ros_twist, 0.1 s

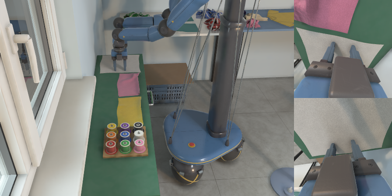R 527 -236 764, 0 0 -100, 100 -1 0, 50. L 533 -52 763, 0 0 -100, 100 -1 0, 50. Base. Camera 500 1676 1682, -6 -83 -55, -100 8 0

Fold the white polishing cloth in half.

right_twist: {linear: {x: -0.002, y: 0.001, z: -0.011}, angular: {x: 0.00, y: 0.00, z: 0.00}}
right_gripper: {position: 0.050}
left_twist: {linear: {x: 0.000, y: 0.004, z: 0.010}, angular: {x: 0.00, y: 0.00, z: 0.00}}
left_gripper: {position: 0.050}
cmd_vel: {linear: {x: 0.000, y: 0.000}, angular: {z: 0.00}}
